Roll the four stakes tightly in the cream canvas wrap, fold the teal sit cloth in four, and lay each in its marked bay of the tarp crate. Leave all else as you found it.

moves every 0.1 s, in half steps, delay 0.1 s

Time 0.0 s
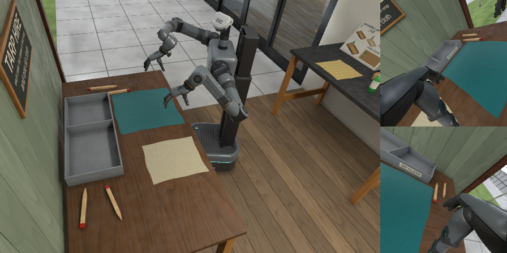C544 R458742637500600500400500499096t517487622i529606624m506607625r482607621e491700726 L500731534499600500600501502096t517513622i529394623m506393625r482393621e590745534

hold
R500496500 L500496500
R500484500e500486500 L500484500e500486500
R500470500e500470500 L500470500e502470501
R502458501e500458500 L502456501e500458500
R502450501e500454500 L502448501e496452498
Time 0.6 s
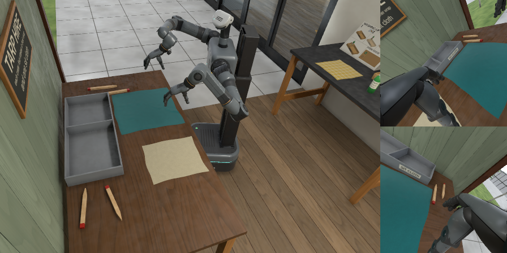C544 R458737637500600500400500499096t517487622i529606624m506607625r482607621e491697726 L500727534499600500600501502096t517513622i529394623m506393625r482393621e590741534

R500446500e500452500 L499448502e495452497
R500450500e500452500 L499452502e498452499
R500458500e500456500 L500458500e502456501
R500458500e500456500 L501458498e502456501
R500454500e500454500 L500454500e500456500
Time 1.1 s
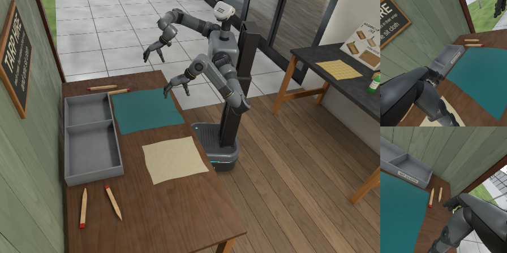C544 R458724637500600500400500499096t517487622i529606624m506607625r482607621e491684726 L500713534499600500600501502096t517513622i529394623m506393625r482393621e589728534

R500454500e500454500 L500454500e500456500
R500456500e500456500 L500456500e502456501
R500462500e500458500 L502462501e504458502
R500472500e499464502 L502472501e507466504
R500484500 L500486500
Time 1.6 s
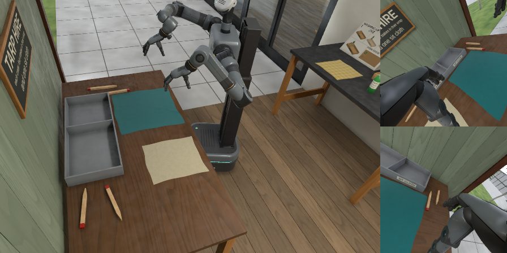C544 R458712637500600500400500499096t517487622i529606624m506607625r482607621e491672726 L500702534499600500600501502096t517513622i529394623m506393625r482393621e589716534

hold
hold
hold
hold
hold
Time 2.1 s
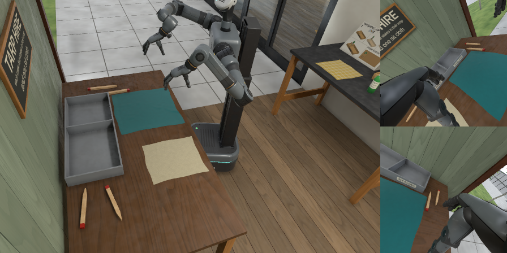C544 R458711637500600500400500499096t517487622i529606624m506607625r482607621e491670726 L500701534499600500600501502096t517513622i529394623m506393625r482393621e590714534

R501500503 B496500505
B486500516
B473499531
R511494497 L513496498 B461498546
R515492494 B451497557
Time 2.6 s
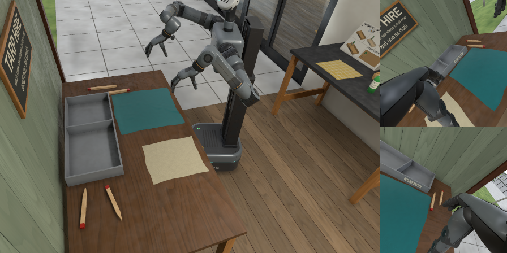C544 R466712630500600499400500493096t517487622i529606623m506607625r482607621e494670722 L514701530500600499600500508096t517513622i529394623m506393625r482393621e601714535

L513496498 B444497563
B440496567
L500498504 B437496570
R501500503 B437496571
B440496566
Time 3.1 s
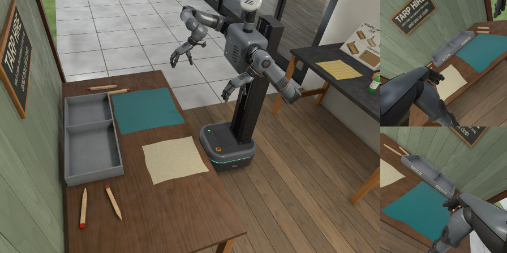C544 R509711606500600500405500468096t517487622i529606623m506607625r482607621e510670702 L581701521499600500594501533096t517513622i529394623m506393625r482393621e660714547

B446497560
R495500502 B454498550
B464498538
L488500500 B475499527
R493504501 B488499512
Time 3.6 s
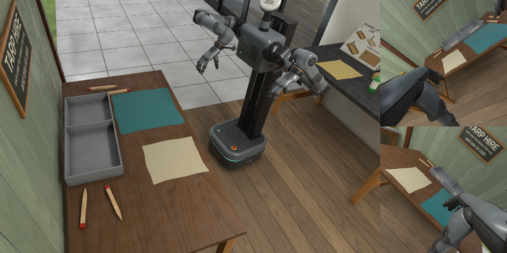C544 R547711595499600499414499450096t517487622i529606623m506607625r482607621e530670689 L635700527499600499586501551096t517513622i529394623m506393625r482393621e709714570

R493504501 L490502497 B500499504
B509499507
B515500515
B522500525
R504498497 L505500498 B529500532
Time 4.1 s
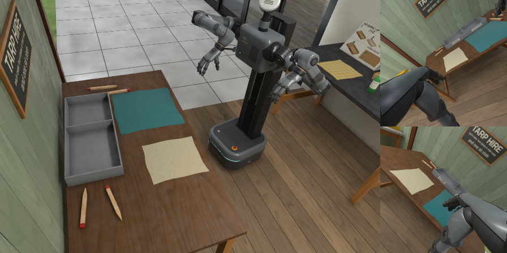C544 R546711591500600499415500447096t517487622i529606623m506607625r482607621e529670686 L635701525500600499584501554096t517513622i529394623m506393625r482393621e712714572

B535501537
R497502496 B542502543
B548502548
B552502550
B557503555
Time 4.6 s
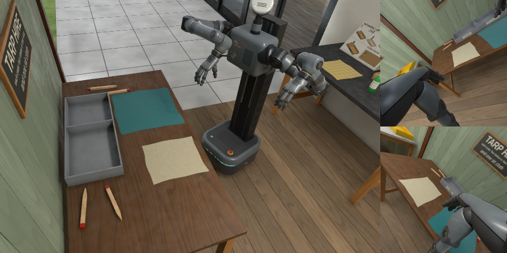C544 R541711565500600499424500435096t517487622i529606623m506607625r482607621e512670658 L639701512500600499576501565096t517513622i529394623m506393625r482393621e709714570

R503498499 L503500499 B562504561
B565504563
B569505564
R500502496 B570505565
B572505566
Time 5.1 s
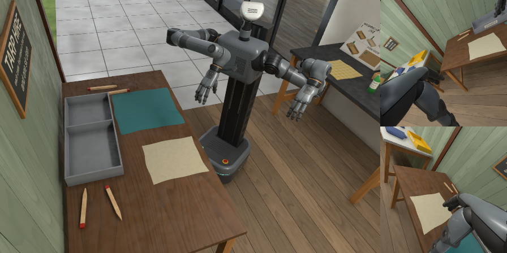C544 R541711523500600499440500420096t517487622i529606623m506607625r482607621e492670608 L649701494500600499559501581096t517513622i529394623m506393625r482393621e703714566

B572505565
B571505565
B572505565
B571505564
B568505561
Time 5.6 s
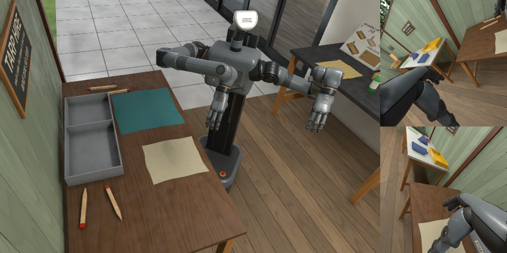C544 R552711477500600499463500407096t517487622i529606623m506607625r482607621e483670547 L664701476500600499536501593096t517513622i529394623m506393625r482393621e698714560

B566505558
B561504553
B558504550
B552503546
R498498504 B547503542
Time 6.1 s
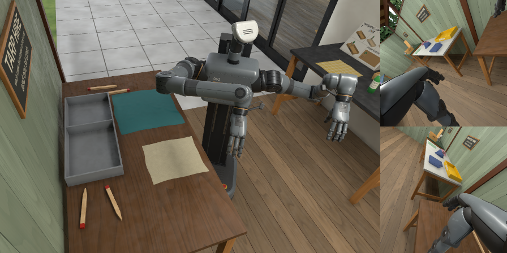C544 R571711440500600500484500401096t517487622i529606623m506607625r482607621e488670493 L680701464500600499515501599096t517513622i529394623m506393625r482393621e695714553

B542502536
B536502531
L498498504 B529502524
B522501518
R498498504 L498498504 B515501510
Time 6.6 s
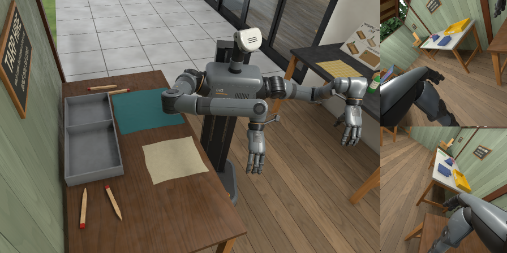C544 R585711421500600500497500400096t517487622i529606623m506607625r482607621e497670460 L690701458500600499502501600096t517513622i529394623m506393625r482393621e694714549

B508501505
hold
hold
hold
L500500500
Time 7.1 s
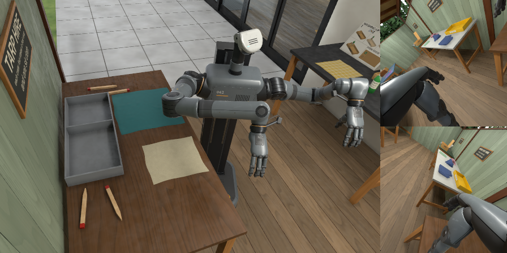C544 R586711418500600500498500400096t517487622i529606623m506607625r482607621e498670454 L691701457500600499501501600096t517513622i529394623m506393625r482393621e694714546

hold
hold
hold
hold
hold
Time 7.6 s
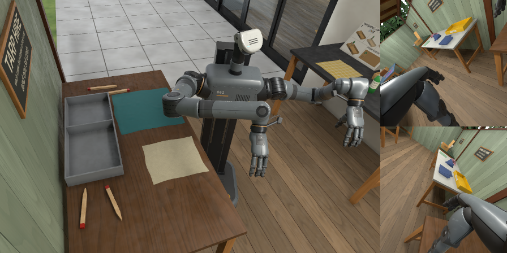C544 R587711418500600500498500400096t517487622i529606623m506607625r482607621e499670454 L691701457500600499501501600096t517513622i529394623m506393625r482393621e694714547

hold
B500500500
R502502501502502496500
R505504503502502492500
R509506505505504487500e493504501
R513506509509508480500e489500503
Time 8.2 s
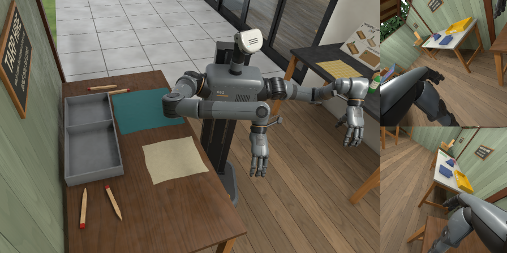C544 R588712419504600501497501400096t517487622i529606623m506607625r482607621e499671454 L691701457500600499501501600096t517513622i529394623m506393625r482393621e693714547

R517508511513512473500e485506503
R522510514514514467500e483514502
R525508516519516462500e480514503
R526506519524522456500e477512505
R528502520529526452500e474514506
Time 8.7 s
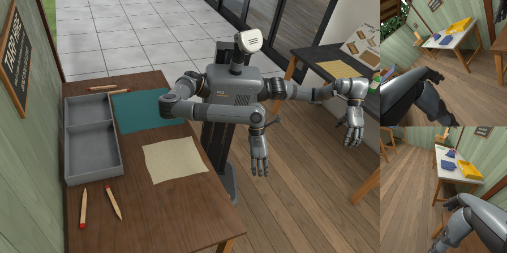C544 R595714423534593512487518402096t517487622i529606623m506607625r482607621e495673454 L691701457500600499501501600096t517513622i529394623m506393625r482393621e693714547

R531496522533530448500e471518507
R531490519538534443500e470518509
R529484518545540440500e469518510
R524474515552544439500e468518512
R518468510560548437500e464520515
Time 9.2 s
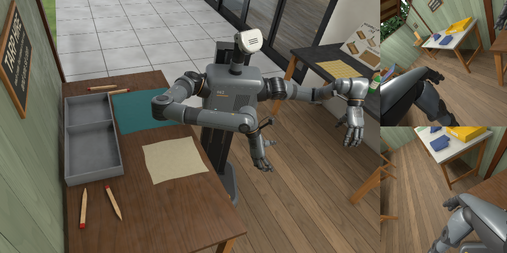C544 R605710429580556520478560423096t517487622i529606623m506607625r482607621e487677457 L691701457500600499501501600096t517513622i529394623m506393625r482393621e693714547

R513462501566550434500e464522516
R505456491574554431500e463524518
R493454480582556431500e463522521
R481454469588558432500e460522523
R469458458593558430500e461528524
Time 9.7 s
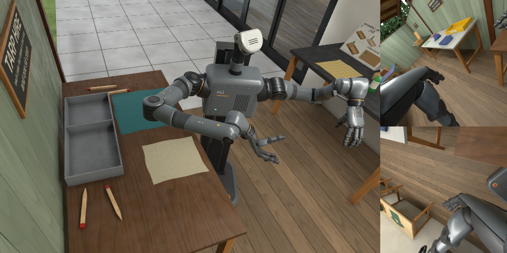C544 R607697426599491487507599488096t517487622i529606623m506607625r482607621e477682461 L691701457500600499501501600096t517513622i529394623m506393625r482393621e694714547

R456464448598558426500e461522529
R443474439599558424500e460524531
R430484432602558424500
R418496430602558419500
R405510427601558416500
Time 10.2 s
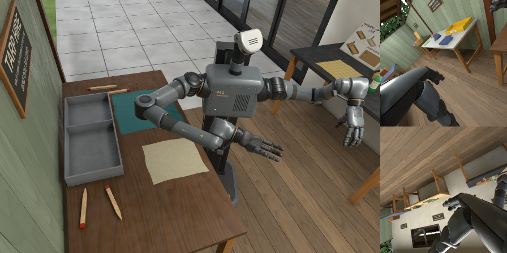C544 R591689408557479421577549542096t517487622i529606623m506607625r482607621e467688469 L691701457500600499501501600096t517513622i529394623m506393625r482393621e694714547

R396520427597560412500e467518534
R382532424591564409500e469508535
R362542419584568405500e470510538
R334554415577578401500e471510541 Le500498500
R294562409568592398500e473510537
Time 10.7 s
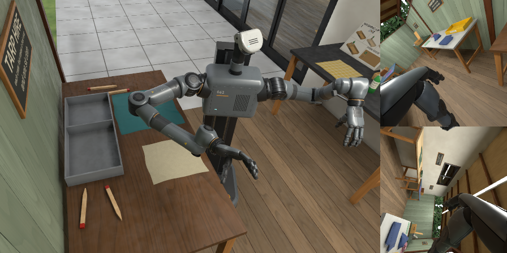C544 R556698386505535407586450486096t517487622i529606623m506607625r482607621e458691479 L691701457500600499501501600096t517513622i529394623m506393625r482393621e694714547

R255570406554604406500e477514538
R227564416538608423500e483512527
R211560436529606443500e487514523
R218552465526598457500e492514514
R236546494524588465500e495514509
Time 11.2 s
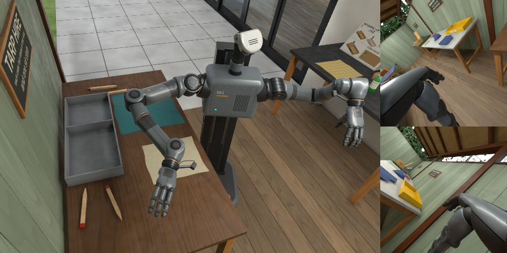C544 R486717367474577442486438423096t517487622i529606623m506607625r482607621e452695488 L691701457500600499501501600096t517513622i529394623m506393625r482393621e694714547

R266546519523578471500e498518508
R295546540523568471500e498516508
R326546555521560470500e498512508
R350548566518554471500e497512510
R375546568517548473500e499514506
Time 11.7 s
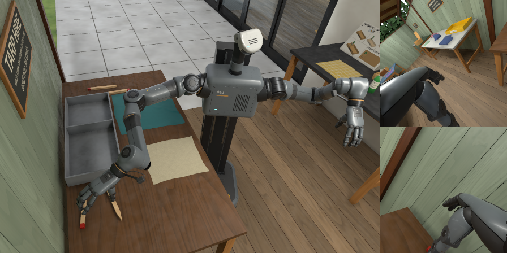C544 R429730377474594479425467443096t517487622i529606623m506607625r482607621e451698491 L691701457500600499501501600096t517513622i529394623m506393625r482393621e693714547

R400544566514542474500
R423538560514534475500
R439532557512528479500
R453526547508522482500
R466520536506518485500
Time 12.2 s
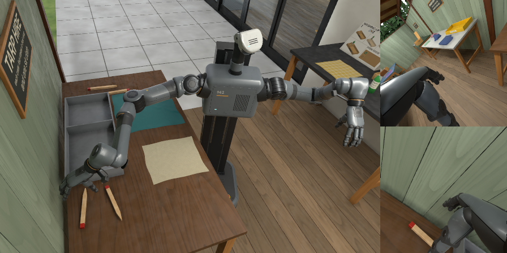C544 R407741394493600497405493470096t517487622i529606623m506607625r482607621e450700493 L691701457500600499501501600096t517513622i529394623m506393625r482393621e694714547

R478516527505512491500
R489510517503508495500
hold
hold
hold
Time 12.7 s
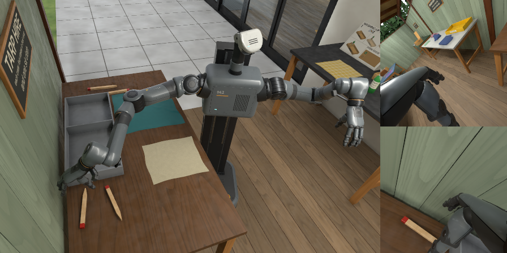C544 R403744399500600500402500478096t517487622i529606623m506607625r482607621e450700494 L691701457500600499501501600096t517513622i529394623m506393625r482393621e694714547

R500500500
R500504500t500504501i500496501m500496500r500496500
R500510500t500509502i499491501m500490500r501490500
R500520500t500510501i499489501m500488500r501488500
R499532502t500512500i499488500m500488500r501488500
R499542502t500512500i499489500m500488500r501489500
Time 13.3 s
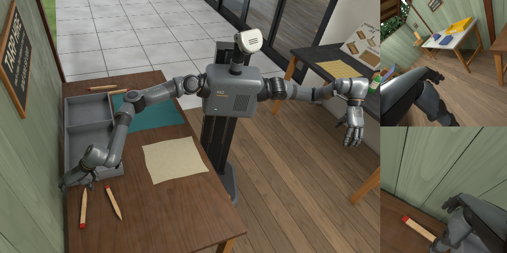C544 R403747399500600500402500478082t517497624i528595625m506596625r483596621e450701494 L691701457500600499501501600096t517513622i529394623m506393625r482393621e694714547

R500546500t500507501i500496500m500497500r501494500
R500540500t500502500m500499500r500499500
R500528500t500503500i500499500m500499500r500498500
R500518500t500517499i499490500m500494500
Rt499500500i500499500m500499500r500499500
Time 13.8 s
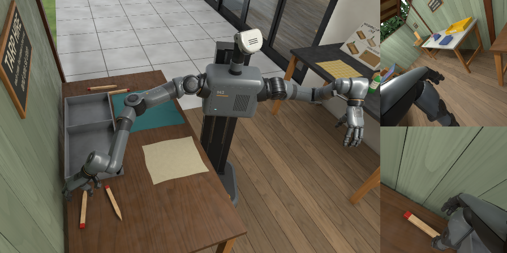C544 R403757399500600500402500478064t517507624i527587625m506589625r484587621e451705493 L691701457500600499501501600096t517513622i529394623m506393625r482393621e694714547

Rt500497500i500501500m500499500r500499500
Ri500503500
hold
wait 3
R497510501t500504500i500496500m500495500r500496500
R497524501t500509500i499491500m500490500r500495500
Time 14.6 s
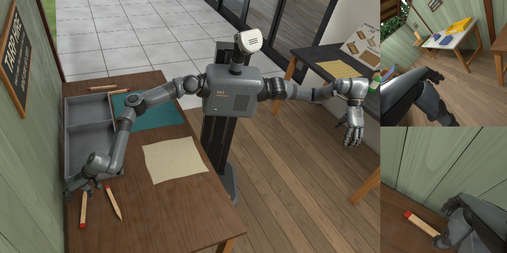C544 R403757399500600500402500478062t517508624i527586625m506587625r484586621e451706493 L691701457500600499501501600096t517513622i529394623m506393625r482393621e694714547

R495540502t500505500i500498500m500499500r500495500
R490552501501502503500t501518498i499491499m500496499r501494500
R491560500t500501500i500496500m500496500r500496500
R494560499t500502500i500497500m500498500r500496500
R496550500t499496500m500497500r500498500
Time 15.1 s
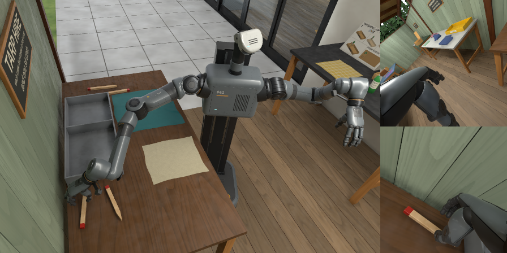C544 R401769399499600500402499479039t517522623i526576625m506579624r485578621e453711491 L691701457500600499501501600096t517513622i529394623m506393625r482393621e694714547

R499538502
R499522502
R500512500
hold
R500502500
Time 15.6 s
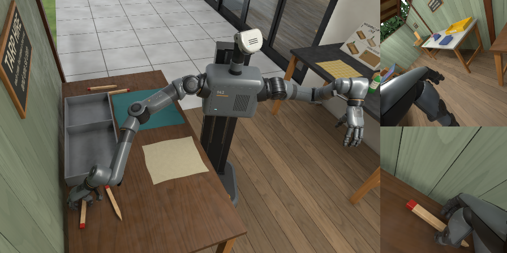C544 R400778399499600500402499479042t517518623i526576625m506576624r485576621e455715490 L691701457500600499501501600096t517513622i529394623m506393625r482393621e694714547

hold
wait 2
R500504500
R500508500
R500510500
R500510500
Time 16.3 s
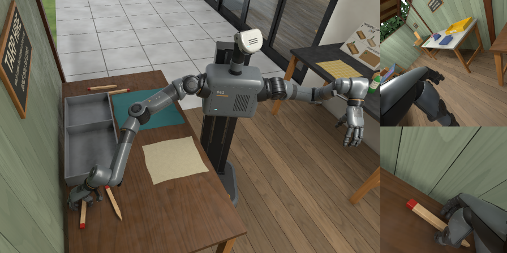C544 R400779399499600500402499479042t517518623i526576625m506576624r485576621e456715489 L691701457500600499501501600096t517513622i529394623m506393625r482393621e694714547

R502510501
R500510500
R500500500
hold
Ri500499500
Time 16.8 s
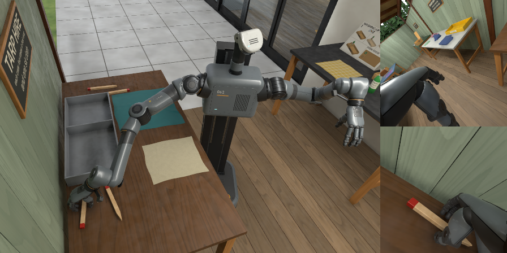C544 R401780399499600500402499479042t517518623i526576625m506576624r485576621e456716489 L691701458500600499501501600096t517513622i529394623m506393625r482393621e694714547

hold
hold
hold
R499500502500502500500t500504500i500495500m500496500r500495500
hold
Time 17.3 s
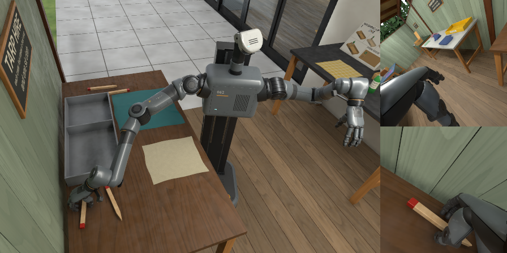C544 R400780399499600500402499479042t517518623i526576625m506576624r485576621e456716489 L691701457500600499501501600096t517513622i529394623m506393625r482393621e694714547

Rt500504500i500495500m500496500r500495500
Rt500503500i499495500m500496500r500495500
Rt500503500i499495500m500496500r500495500
Rt500503500i499494500m500496500r500495500
Rt500504500i499494500m500496500r500495500
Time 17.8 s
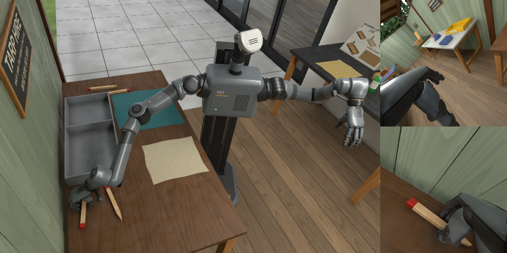C544 R400780400499600500402499480030t517523623i525568625m506569624r486568621e456716489 L691701457500600499501501600096t517513622i529394623m506393625r482393621e694714547

Rt500504500i499494500m500496500r500495500
Rt500504500i499494499m500496500r500495500
Rt500504500i499494499m500496500r500494500
Rt500504500i499495500m500496500r500494500
Rt500499500i500501500m500495500r501494500
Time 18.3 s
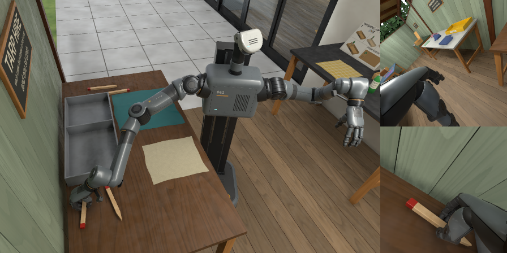C544 R400780400499600500402499479017t517527623i525560624m506563624r486560621e456716489 L691701457500600499501501600096t517513622i529394623m506393625r482393621e694714547

Ri500501500m500495500r500500499
Rm500495500
Rm500495500
Rt500506499i500498499m500500499r500499500
Rt501513497i500494498m500499498r500499500
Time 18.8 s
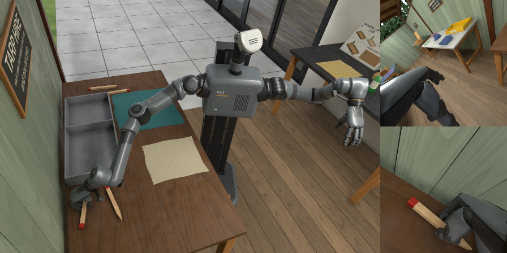C544 R400780400499600500402499479016t517525624i525560625m506557625r486559621e456716489 L691701457500600499501501600096t517513622i529394623m506393625r482393621e694714547

Rt502518495i499492497m500498498
Ri499492497m500495498r500498499
Ri499491497
Rt501514496
Rr500499500
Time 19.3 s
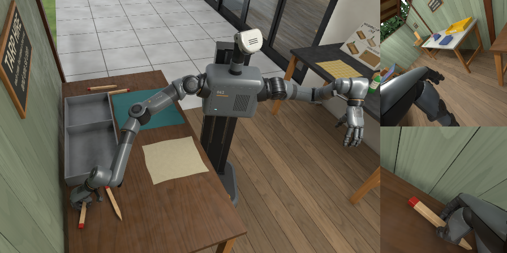C544 R400780400499600500402499479013t517529623i525559624m506558624r486558620e456716489 L691701457500600499501501600096t517513622i529394623m506393625r482393621e694714547

hold
hold
R500490500
R500478500
R502462501
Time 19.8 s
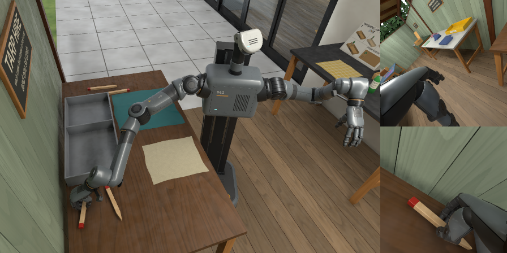C544 R400779400499600500402499479013t517529623i525559624m506558624r486558621e456716489 L691701457500600499501501600096t517513622i529394623m506393625r482393621e694714547

R506448501
R514432503
R528426507500498500500
R550434514500494500500
R569446520500488500500e471458548
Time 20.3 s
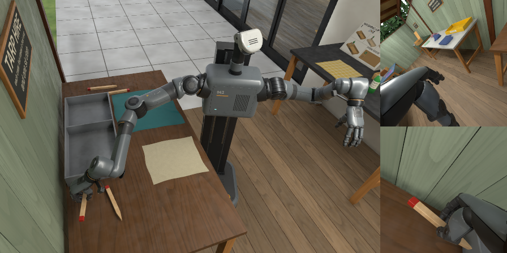C544 R405763401498600500402498478013t517529623i525559624m506558624r486558621e451710494 L691701457500600499501501600096t517513622i529394623m506393625r482393621e694714547

R585464524499478497500e472456555
R595480527501470498500
R590494527501468498500r500498499
R579502523501470498500
R558504516502478496500
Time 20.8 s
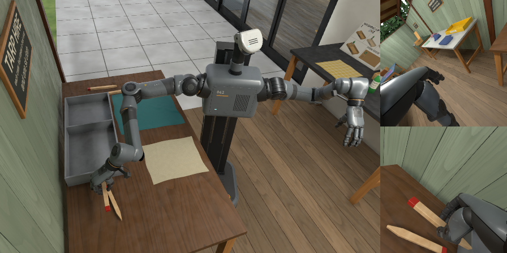C544 R428756407498600499410498456013t517529623i525559624m506558624r486558621e445699508 L691701457500600499501501600096t517513622i529394623m506393625r482393621e694714547

R536504509500486496500
R519502503499492497500
hold
hold
hold
R500500500
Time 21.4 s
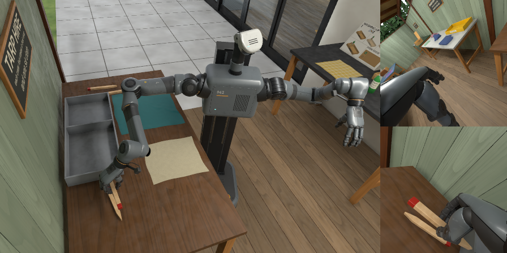C544 R436757409500600499415500448013t517529623i525559624m506558624r486557620e444696512 L691701457500600499501501600096t517513622i529394623m506393625r482393621e694714547

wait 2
R505510503
R511524506500498500500
R518542508
R524554511499498502500
R527560513499496502500
